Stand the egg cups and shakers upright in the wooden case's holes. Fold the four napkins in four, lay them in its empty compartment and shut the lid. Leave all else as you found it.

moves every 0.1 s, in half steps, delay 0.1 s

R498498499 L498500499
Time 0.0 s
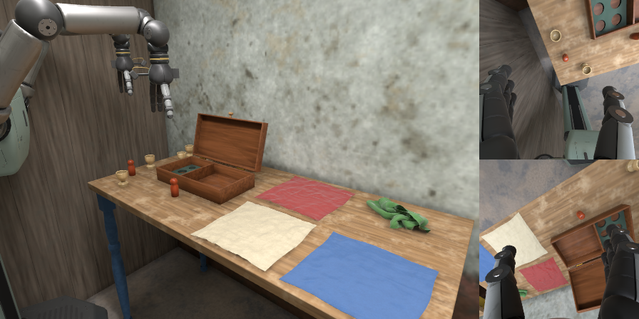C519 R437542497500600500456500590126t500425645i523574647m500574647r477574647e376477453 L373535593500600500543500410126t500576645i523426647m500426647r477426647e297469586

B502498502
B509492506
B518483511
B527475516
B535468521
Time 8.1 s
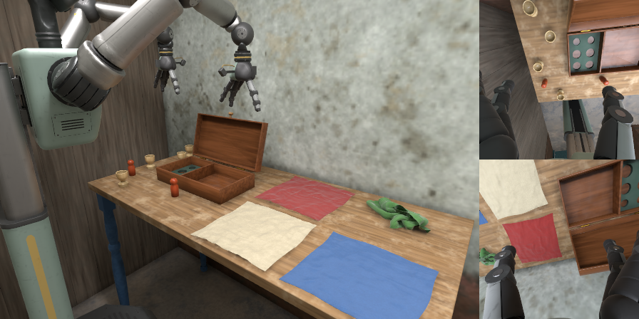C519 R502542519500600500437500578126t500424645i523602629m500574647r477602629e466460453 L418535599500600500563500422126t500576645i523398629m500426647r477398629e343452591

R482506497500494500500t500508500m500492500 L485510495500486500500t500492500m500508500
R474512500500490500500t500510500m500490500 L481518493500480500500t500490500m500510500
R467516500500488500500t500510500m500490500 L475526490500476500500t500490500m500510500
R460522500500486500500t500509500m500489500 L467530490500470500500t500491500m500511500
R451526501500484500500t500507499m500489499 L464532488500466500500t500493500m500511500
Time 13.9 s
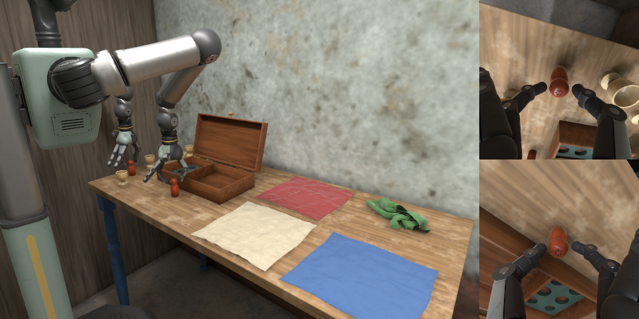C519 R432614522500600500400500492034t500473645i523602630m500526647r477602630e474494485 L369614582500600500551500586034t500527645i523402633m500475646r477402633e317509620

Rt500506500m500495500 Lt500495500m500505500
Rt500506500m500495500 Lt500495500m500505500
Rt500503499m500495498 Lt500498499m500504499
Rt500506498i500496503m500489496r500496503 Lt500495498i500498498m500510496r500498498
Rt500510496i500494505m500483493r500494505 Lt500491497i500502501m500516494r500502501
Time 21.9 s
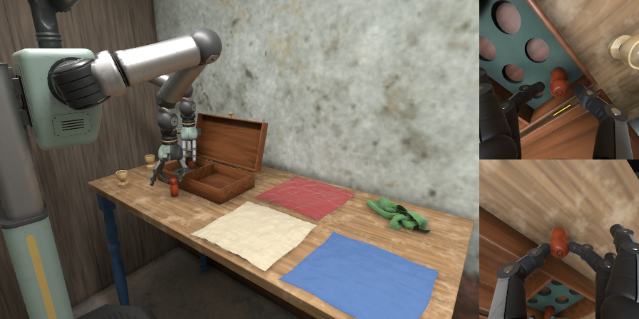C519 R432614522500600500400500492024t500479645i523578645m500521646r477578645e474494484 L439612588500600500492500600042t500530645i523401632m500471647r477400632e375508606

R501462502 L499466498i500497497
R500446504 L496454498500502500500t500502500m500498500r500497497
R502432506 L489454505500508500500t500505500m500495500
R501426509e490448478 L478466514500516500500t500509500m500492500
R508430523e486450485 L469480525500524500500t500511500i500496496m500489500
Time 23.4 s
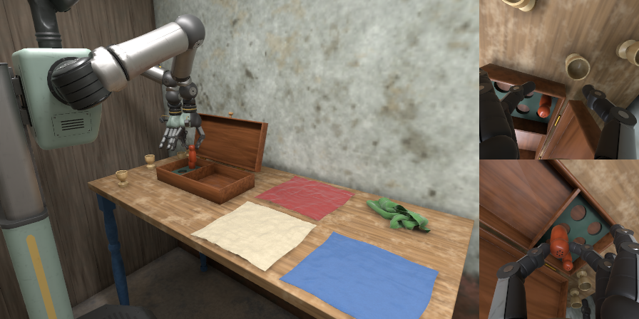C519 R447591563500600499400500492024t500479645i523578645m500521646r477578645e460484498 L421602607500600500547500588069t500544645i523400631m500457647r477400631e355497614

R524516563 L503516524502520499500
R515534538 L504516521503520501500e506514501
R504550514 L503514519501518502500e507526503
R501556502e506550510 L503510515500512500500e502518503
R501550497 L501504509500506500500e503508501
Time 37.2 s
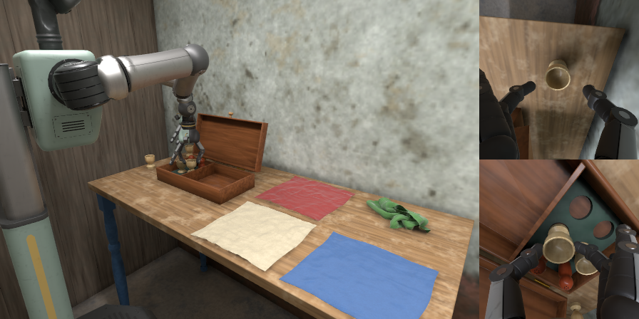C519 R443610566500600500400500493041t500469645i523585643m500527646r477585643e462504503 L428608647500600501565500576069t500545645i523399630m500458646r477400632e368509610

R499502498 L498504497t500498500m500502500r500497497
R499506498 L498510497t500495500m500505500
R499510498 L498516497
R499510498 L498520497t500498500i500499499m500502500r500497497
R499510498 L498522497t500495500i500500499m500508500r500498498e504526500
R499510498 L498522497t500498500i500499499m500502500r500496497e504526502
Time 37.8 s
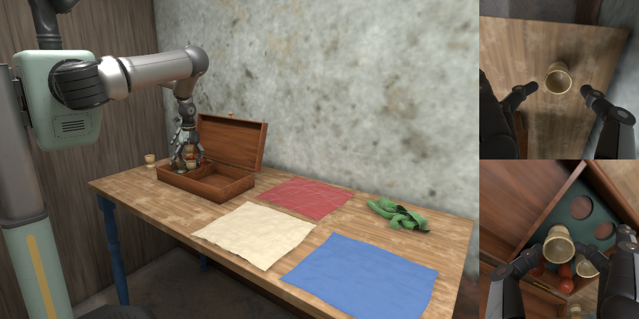C519 R443612566500600500400500493041t500469645i523585643m500527646r477585643e462505504 L428611647500600500565500576062t500541645i523399630m500461646r477401632e368511610

R501510497 L496520498t500496500m500506500r500497497e504520500
R501508497 L496514498t500499500m500498500r500496496
Li500496496r500498498
hold
hold
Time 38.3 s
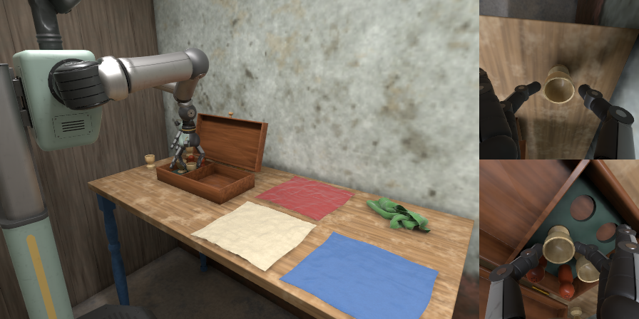C519 R443614567500600500400500493041t500469645i523585643m500527646r477585643e462506504 L427616647500600500565500576056t500538645i523400631m500465646r477398629e368515611

hold
Rt500506499m500491498 Lt500497500i500497498m500504500
Rt500499500m500499500 Lt500495500m500505500
Rm500501500
Rt500499500 Lt500495500m500505500
Rm500501500 Lt500495500m500505500
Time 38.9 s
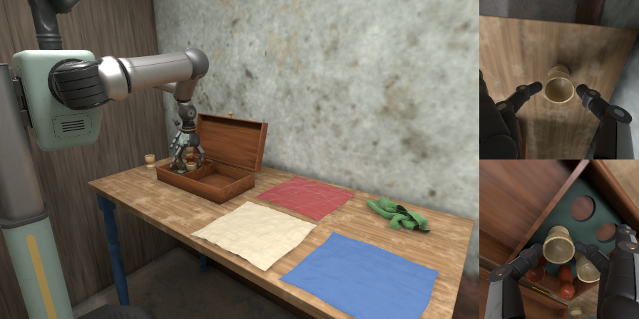C519 R443614567500600500400500493043t500468645i523585643m500529647r477585643e462506504 L427616647500600500565500576050t500535645i523398630m500467646r477397629e368515611

Rt500499500m500501500 Lt500495500m500505500
Rt500495500i500501499m500505500r500501499 Lt500495500m500505500
Rt500493500i500509494m500506500r500509494 Lt500498500m500503500
R499500498t500495500i500513491r500513491 Lt500495499i500504503m500510498r500504503
Rt500498500i500514490r500514490 Lt500491498i500506505m500516496r500506505
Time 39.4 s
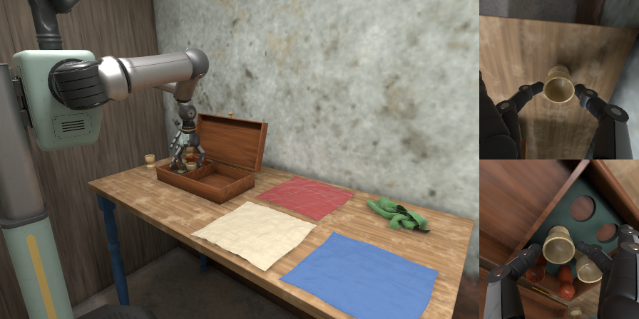C519 R443614567500600500400500493053t500463645i523589640m500534647r477589640e462506504 L427616647500600500565500576043t500531645i523398629m500471647r477397629e368515611

Rm500501500 Lt500490497i500506505m500517495r500506505
Rt500501500i500506495r500506495 Lt500488497i500506505m500517495r500506505
Li500506505r500506505
Ri500502498r500502498 Li500507505r500507505
Li500507504r500507504
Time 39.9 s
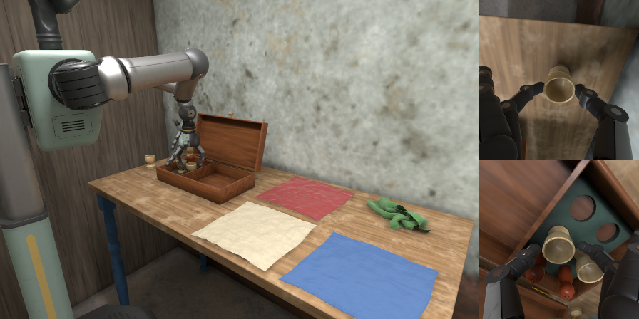C519 R443614567500600500400500493055t500463645i523601630m500535647r477601630e462507504 L427616647500600500565500576040t500530645i523406637m500473646r477406636e368515611

R500494496i500501499r500501499 L500494496i500506504r500507504
R500486496i500503497r500503497 L498486494i500507504r500507504
R500470496 L497472492i500507504r500507504
R500454496 L496458491i500504502r500507504
R504442488t500497500m500504500 L495448489i500503502r500506503
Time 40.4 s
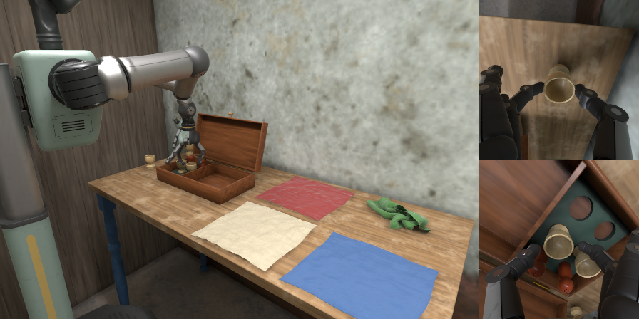C519 R443610566500600500400500493055t500463645i523600631m500535647r477600631e462505503 L427612646500600501565499576040t500530645i523417643m500473646r477417643e367513611

R508440476t500493500m500507500 L495440489i500503501
R520450456t500493500m500507500e525460458 L495440484
R535468432e538468440 L494442480498500501500
R546480416e547476425 L488454467498496501500i500502501r500501500
R550484408 L482474443500488500500
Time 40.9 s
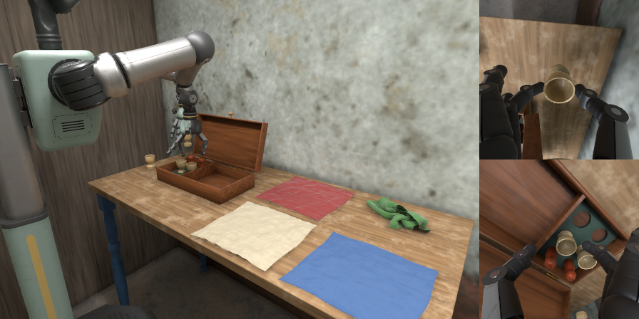C519 R449598555500600500400500493068t500457645i523600631m500542647r477600631e468495493 L426597643500600500565500576040t500530645i523421644m500473646r477422645e362504612

R549484407 L475488421500482500500
R546486406 L470496410500480500500e454488513
R549484406 L469498404500480500500e462480508
R549486407 L469498401498480501500e468486506
R549486409 L471498402498482501500e477494505
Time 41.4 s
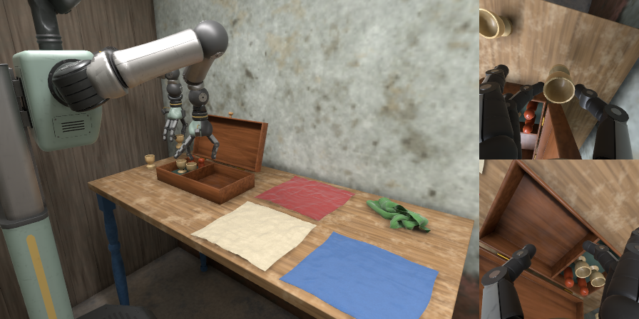C519 R461594533500600500400500493069t500456645i523600631m500543647r477600631e479491468 L419595623500600501553499585040t500530645i523422645m500473646r477423645e350499616

R549486409 L468500402498480501500e484486501
R549484409 L472500401499480498500e493482497
R549484409 L478500403498480501500
R547486410 L491498408498480501500
R546486413e493502407 L508500409498478501500
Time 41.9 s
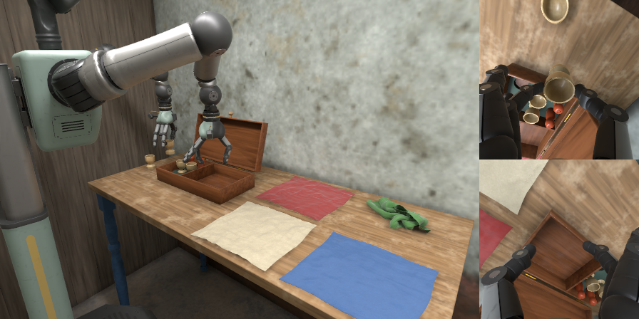C519 R476590506500600500400500493069t500456645i523600631m500543647r477600631e483489441 L412595595500600500535500594040t500530645i523422645m500473646r477423645e346496616

R543486422e489500419 L519500412500478500500
R536488434e488504434 L524498411500478500500e562486474
R524492452 L524500416499478498500e562474467
R513494468 L521502422499480498500
R506496484 L515516438500484500500
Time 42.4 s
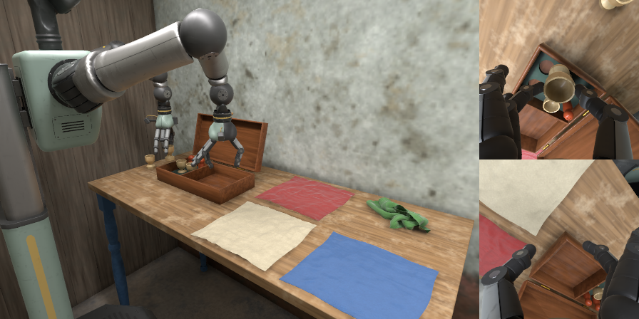C519 R485587489500600500400500493069t500456645i523600631m500543647r477600631e480491421 L418595571500600500515499599040t500530645i523422645m500473646r477423645e360494611

R501498494 L507538467
L503552486
L498554497
L496546500
L496530500
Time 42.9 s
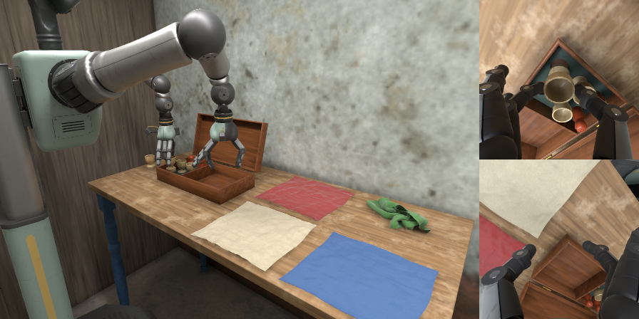C519 R486587487500600500400500493069t500456645i523600631m500543647r477600631e480491419 L419606565500600500510500599040t500530645i523422645m500473646r477422645e370500607

L497516499
hold
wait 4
L498500501
R497498502 L497500502
hold
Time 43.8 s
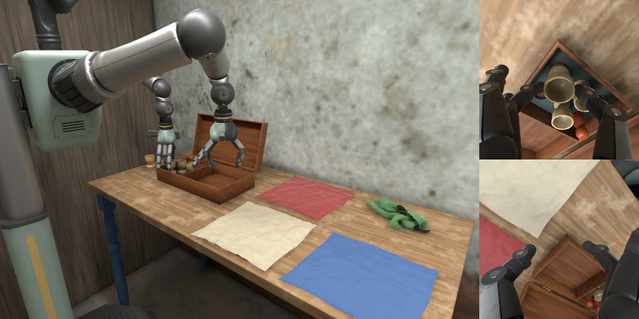C519 R486587487500600500400500493069t500456645i523600631m500543647r477600631e480491419 L419609565500600500510500599040t500530645i523422645m500473646r477422645e371503608

hold
hold
L497500499
L496504498
L496508498
L497508499
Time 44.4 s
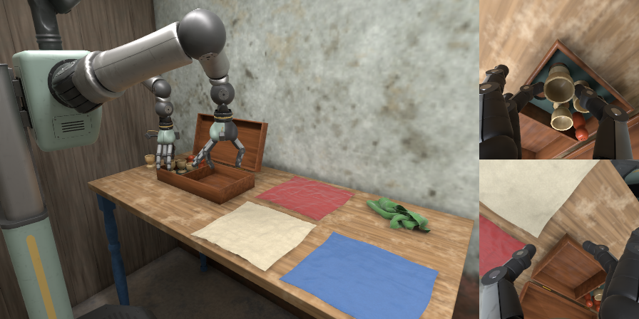C519 R486587488500600500400500493069t500456645i523600631m500543647r477600631e480491419 L419610565500600500510500599040t500530645i523422645m500473646r477422645e370503608

L498508501
L497510499
L497510499
L497508499
L497508499
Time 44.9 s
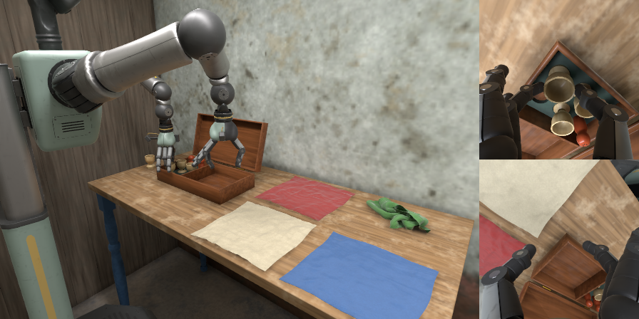C519 R486587488500600500400500493069t500456645i523600631m500543647r477600631e480491419 L419613565500600500510500599040t500530645i523422645m500473646r477422645e371505608

L497508499
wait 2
Lt500494499m500509498
Lt500499500m500501500
Lt500501500m500499500
Lt500501500
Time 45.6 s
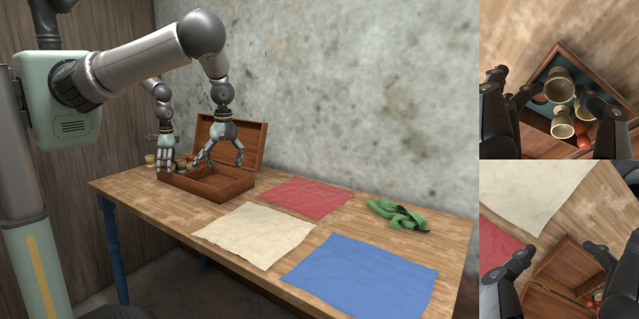C519 R486587488500600500400500493069t500456645i523600631m500543647r477600631e480491419 L419614565500600500510500599042t500531645i523422645m500472646r477422645e371506608

Lt500501500m500499500
Lt500501500
Lt500505500m500496500
hold
Lt500503500i500495498r500495498
Lt500501500i500491495m500497500r500491495
hold
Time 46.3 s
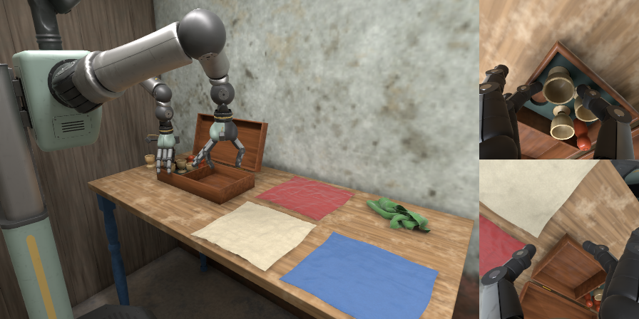C519 R486587488500600500400500493069t500456645i523600631m500543647r477600631e480491419 L419614565500600500510500599049t500535645i523422645m500468646r477422645e371506608

Lm500497500
hold
Lr500499500
hold
Lm500498500
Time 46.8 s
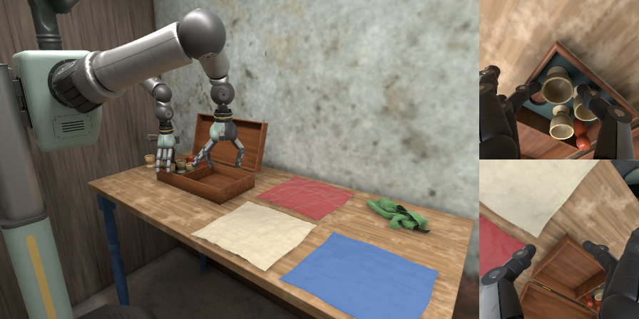C519 R486587488500600500400500493069t500456645i523600631m500543647r477600631e480491419 L419614565500600500510500599051t500536645i523413641m500467646r477413640e371506608

L500494500m500498500e500492500
L498486501e499486498
L497474499i500498499m500499500r500498499e492480503
L496460500i500492495m500501500r500491494e488476503
L493448507t500504500i500489493m500497500r500489492e480468506
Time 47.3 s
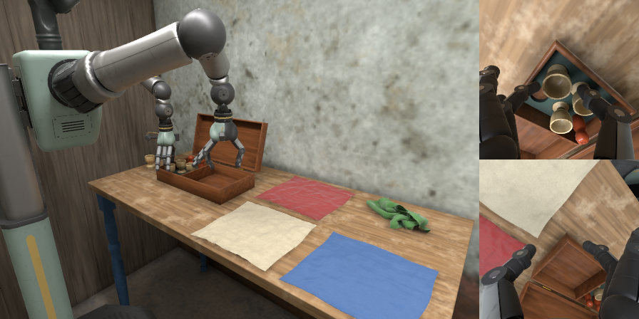C519 R486587488500600500400500493069t500456645i523600631m500543647r477600631e480491419 L419610565500600500510500599053t500536645i523412640m500465646r477412640e371504608

L483450518t500507500i500489492m500494500r500489492e469468511
R497500499 L469464534500504500500t500508500i500492493m500492500r500492494e453474519
L452482555500508500500i500495495r500495496e431486530
L437496569498510501500t500504500i500496497e416498535
L430500576498510501500r500498499e405500533
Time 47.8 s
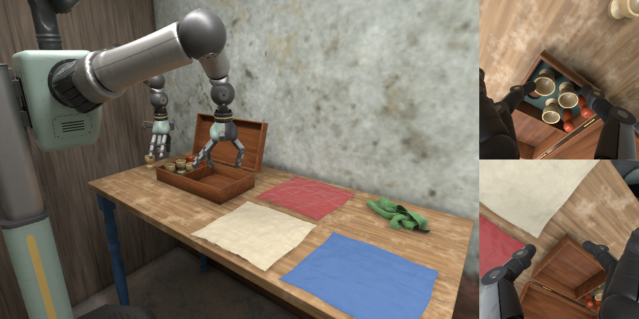C519 R486587488500600500400500493069t500456645i523600631m500543647r477600631e480491419 L411601574500600500514500599067t500543645i523399630m500458646r477399630e359497612

L428500577500510500500e405504526
L429500579500512500500e401506521
L433502574500512500500e407508515
L437502569500510500500r500499499e417512508
L445510559501508502500r500498498e432512506
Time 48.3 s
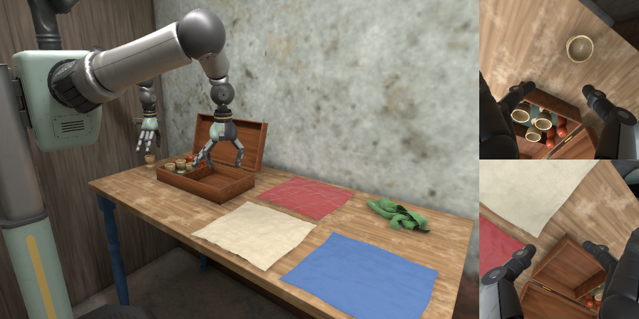C519 R486587488500600500400500493069t500456645i523600631m500543647r477600631e480491419 L393601595501600499525500597069t500544645i523397629m500457646r477399631e333498619

L460524542
L472532527
L485526514
L492516505502500499500e492516503
Le494512502
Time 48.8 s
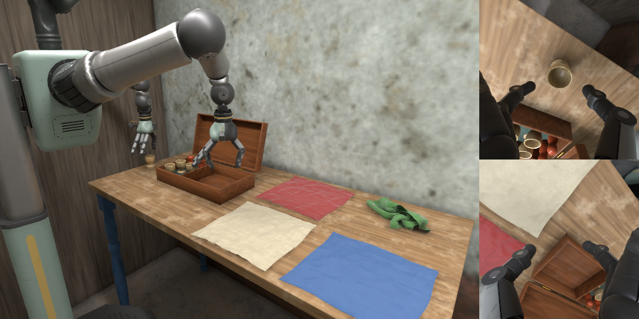C519 R486587488500600500400500493069t500456645i523600631m500543647r477600631e480491419 L385607604500600500527500596069t500544645i523397629m500457646r477399631e321502620

hold
hold
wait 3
L501500497
hold
hold
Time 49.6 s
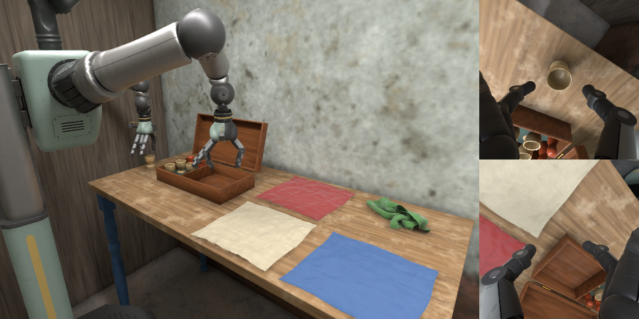C519 R486587488500600500400500493069t500456645i523600631m500543647r477600631e480491419 L385608604500600500527500596069t500544645i523397629m500457646r477399631e321504620

hold
L497504499t500497500m500503500r500498498
L497510499t500495500m500505500
L497518499m500505500
L497522499t500498500r500498498e504520502
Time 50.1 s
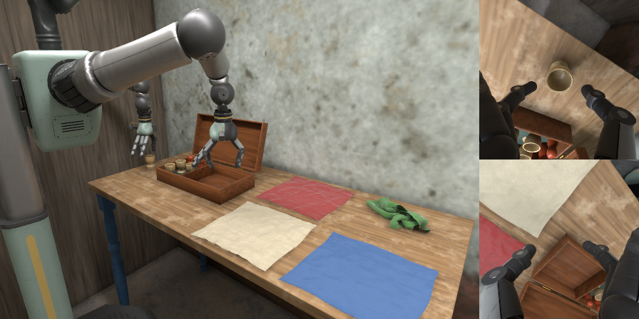C519 R486587488500600500400500493069t500456645i523600631m500543647r477600631e480491419 L385610604500600500527500596064t500542645i523397629m500460646r477400631e321504620

L497524499t500494499i500502502m500509499r500499499e504524502
L497524499t500499500i500500499m500501500r500498498e504522502
L497518499500500500500t500495500i500501500m500506500r500498498e499514503
L497512499t500500501i500498498m500497501r500496496e503512501
L497506499t500501500i500498498e504506500
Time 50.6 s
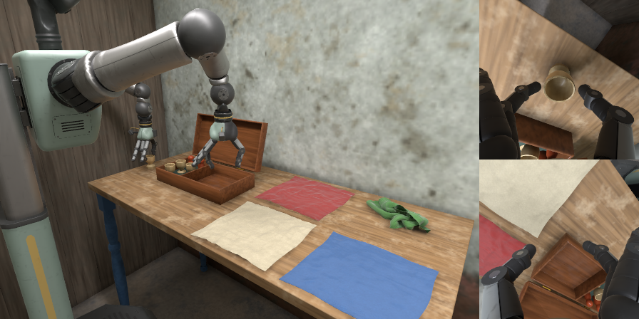C519 R486587488500600500400500493069t500456645i523600631m500543647r477600631e480491419 L385615604500600500527500596055t500538645i523400632m500466646r477401632e322509621

R499498498 Lr500497497
Lt500501500i500496496
L499500498i500496496
Lt500498500i500496497m500502500
Lt500495500m500505500r500496496
hold
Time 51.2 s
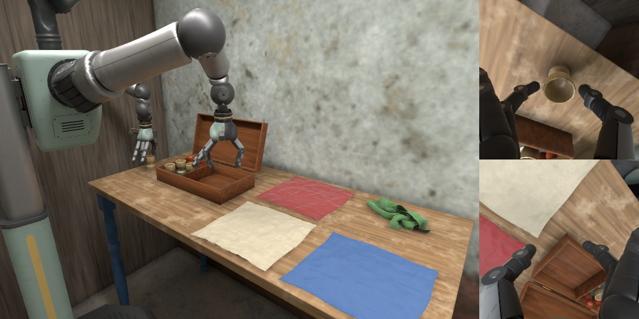C519 R486587488500600500400500493069t500456645i523600631m500543647r477600631e480491419 L385616604500600500527500596056t500538645i523400631m500464647r477402633e322510621

Lt500495500m500505500
Lt500495500m500506500
Lt500495500m500506500
Lt500495500m500506500
Lt500498500m500504499r500496496
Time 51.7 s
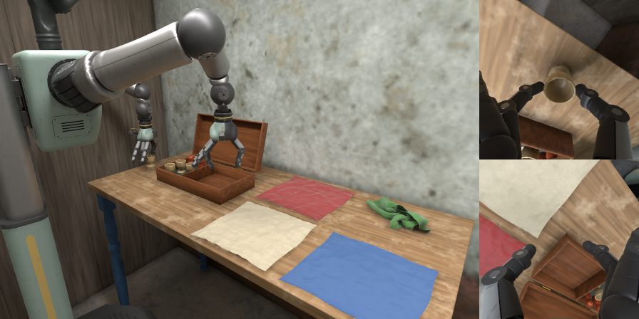C519 R486587488500600500400500493069t500456645i523600631m500543647r477600631e480491419 L385616604500600500527500596043t500532645i523397629m500471647r477402633e322510621

Lt500494499i500503502m500510497r500497498
Lt500490497i500506505m500516495r500501501
Lt500489497i500506505m500517495r500504503
Lt500488497i500506505m500517495r500507506
Li500506505r500507505
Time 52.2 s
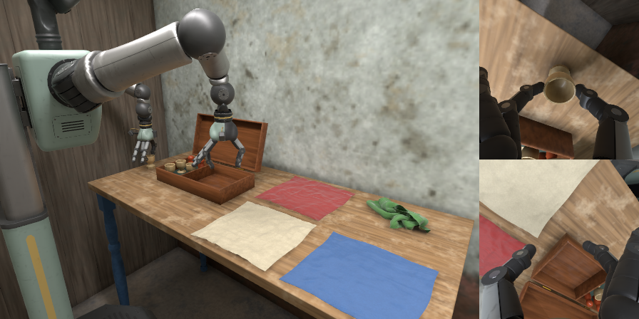C519 R486587488500600500400500493069t500456645i523600631m500543647r477600631e480491419 L385616604500600500527500596041t500531645i523403634m500472646r477404635e322510621

Li500507505r500506504
Li500507504
L499498498i500506504
L499490498i500507504
L501480497i500507504r500496498
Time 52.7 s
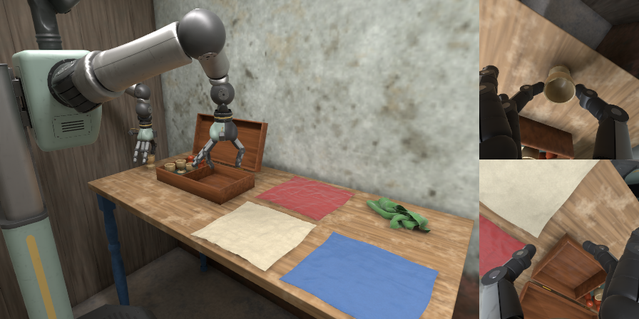C519 R486587488500600500400500493069t500456645i523600631m500543647r477600631e480491419 L385616604500600500527500596041t500531645i523412640m500472646r477415642e322510621

L501464494i500504502
L503450493i500503502
L503440493i500503501
L503440493r500501500
L505440492
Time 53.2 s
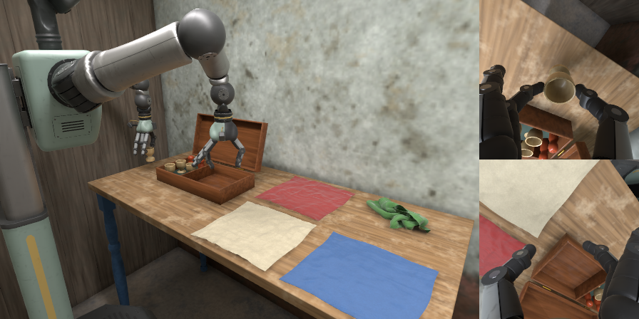C519 R486587488500600500400500493069t500456645i523600631m500543647r477600631e480491419 L385604603500600500527500596041t500531645i523419644m500472646r477411640e320506620

L509446487i500502501r500502501
L524460470498498501500r500505502e531472497
L543478453498496501500e561462494
L555490441500494500500r500505502e583462489
L560496435500494500500r500505503e587470487
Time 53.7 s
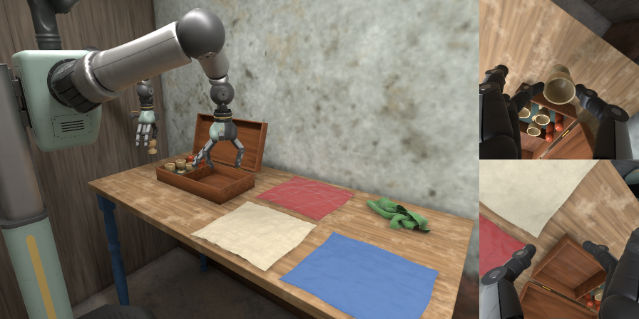C519 R486587488500600500400500493069t500456645i523600631m500543647r477600631e480491419 L393594595500600500525500597041t500531645i523422645m500472646r477418643e326498619

L560500435500494500500
L559500433500492500500
L561498432500492500500
L562498434501494497500
L560500435501494497500r500499499
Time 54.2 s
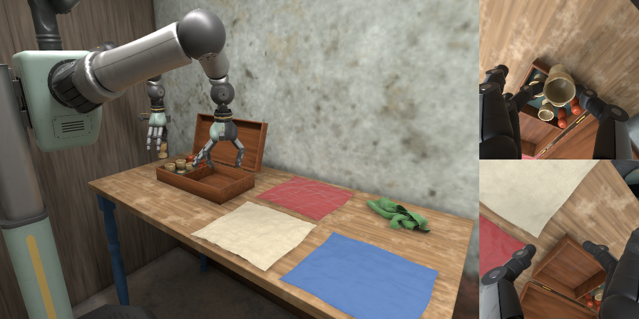C519 R486587488500600500400500493069t500456645i523600631m500543647r477600631e480491419 L409594577499600500518500598041t500531645i523422645m500472646r477422645e350494614

L559500433499494498500e581494463
L560498435500492500500e580496458
L559498436500492500500r500501500e574502457
L555504438499494498500e567510460
L547512448499496498500e557512463
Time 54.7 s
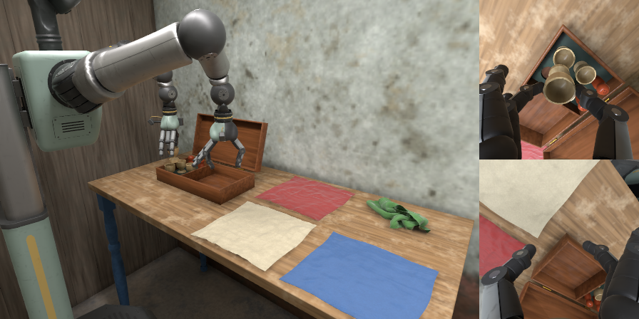C519 R486587488500600500400500493069t500456645i523600631m500543647r477600631e480491419 L426594560499600500512500599041t500531645i523422645m500472646r477422645e372493604

L529530467
L510548486
L499556498
L496552500
L497540499
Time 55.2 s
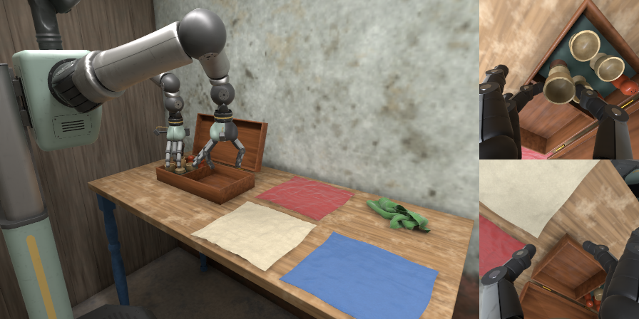C519 R486587488500600500400500493069t500456645i523600631m500543647r477600631e480491419 L432605553499600499510501599041t500531645i523422645m500472646r477423645e383500598

L498524501
hold
hold
hold
hold
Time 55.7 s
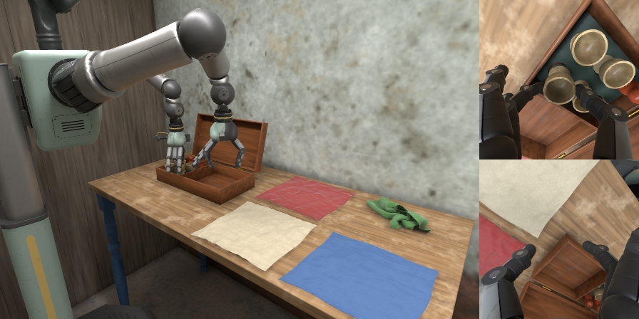C519 R486587488500600500400500493069t500456645i523600631m500543647r477600631e480491419 L432609553500600499511501599041t500531645i523422645m500472646r477423645e384504598

hold
hold
L496500500
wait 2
L498498501
hold
L499500498
L498502497
